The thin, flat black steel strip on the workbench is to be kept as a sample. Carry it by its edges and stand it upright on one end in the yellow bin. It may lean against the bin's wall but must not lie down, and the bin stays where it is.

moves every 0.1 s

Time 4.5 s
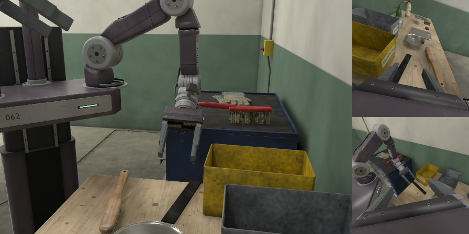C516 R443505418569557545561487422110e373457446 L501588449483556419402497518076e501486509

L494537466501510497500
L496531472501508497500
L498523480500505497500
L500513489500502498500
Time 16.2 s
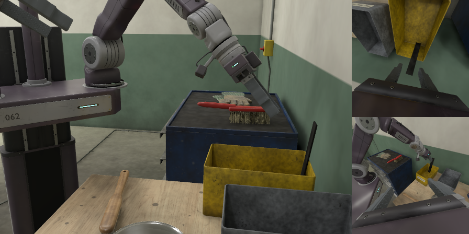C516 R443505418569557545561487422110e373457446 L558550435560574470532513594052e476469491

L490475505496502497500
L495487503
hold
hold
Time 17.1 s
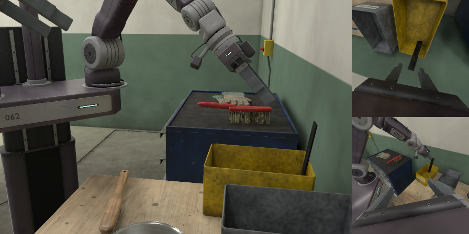C516 R443505418569557545561487422110e373457446 L556545436561572467533514593052e473465495

hold
hold
hold
hold
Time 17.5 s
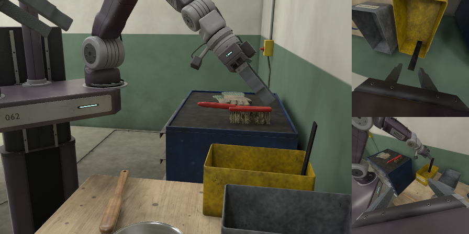C516 R443505418569557545561487422110e373457446 L556545435561572467533514593052e473466495

hold
hold
hold
hold
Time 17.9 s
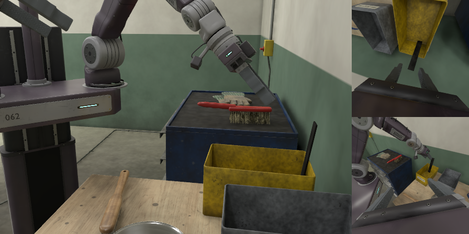C516 R443505418569557545561487422110e373457446 L556545435561572467533514593052e473466495

done
